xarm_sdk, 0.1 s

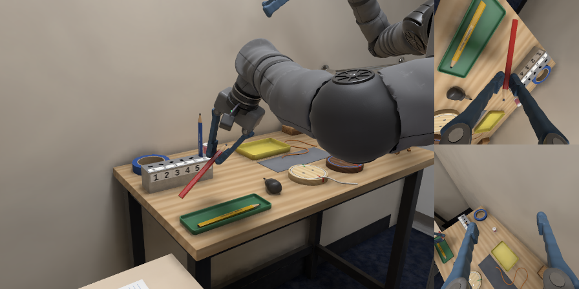R 386 -538 459, 80 -16 -57, -10 -99 13, 124. L 545 -163 126, 34 -34 -88, 79 -41 46, 11. Camera 553 630 428, -1 -94 -33, -100 1 0
right.set_servo_cartesian([386.5, -537.9, 458.7, 167.7, -54.0, 3.9])
right.set_gripper_position(850)
left.set_servo_cartesian([545.1, -163.4, 125.9, 152.1, 7.6, 58.6])
left.set_gripper_position(73)

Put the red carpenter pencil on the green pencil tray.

right.set_servo_cartesian([386.4, -538.0, 458.7, 167.7, -54.0, 3.9])
left.set_servo_cartesian([519.9, -151.6, 101.2, 154.8, -2.6, 52.2])
left.set_gripper_position(0)
